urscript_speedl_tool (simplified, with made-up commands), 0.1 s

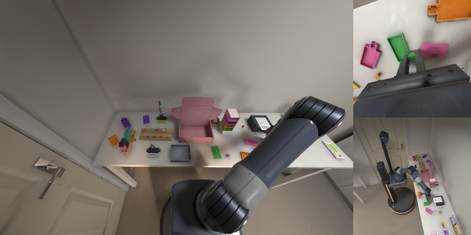R 594 683 394, 1 100 1, -100 1 -5, 19. Base. Head 0 49. Camera 752, 0 75 66, 100 0 0

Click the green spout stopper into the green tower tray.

speedl(in_tool([-0.036, -0.029, 0.009, 0.00, 0.00, 0.00]), a=5)
rq_move(255)
set_base([0.000, 0.000, 0.00])
set_head([0.00, 0.00])
